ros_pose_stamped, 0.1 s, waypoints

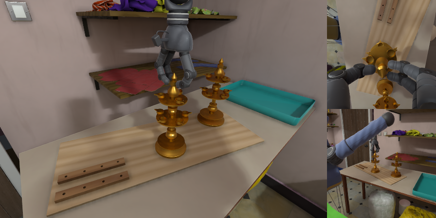R 688 -176 284, 0 0 -100, 100 5 0, 27, tips 0 -25 159, 15 24 160, -15 24 160. Camera 282 136 478, 73 -48 -49, -55 -84 2
pose: {position: {x: 0.6879, y: -0.1761, z: 0.2841}, orientation: {x: -0.689, y: -0.725, z: 0.000, w: 0.002}}
gripper: {position: 0.0267}
thumb: {thumb_x: 0.0000, thumb_y: -0.0253, thumb_z: 0.1588}
index: {index_x: 0.0152, index_y: 0.0238, index_z: 0.1598}
middle: {middle_x: -0.0152, middle_y: 0.0240, middle_z: 0.1598}

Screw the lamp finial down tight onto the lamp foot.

pose: {position: {x: 0.6885, y: -0.1759, z: 0.2845}, orientation: {x: -0.473, y: -0.881, z: 0.001, w: -0.001}}
gripper: {position: 0.0262}
thumb: {thumb_x: 0.0000, thumb_y: -0.0258, thumb_z: 0.1588}
index: {index_x: 0.0152, index_y: 0.0236, index_z: 0.1599}
middle: {middle_x: -0.0152, middle_y: 0.0236, middle_z: 0.1597}
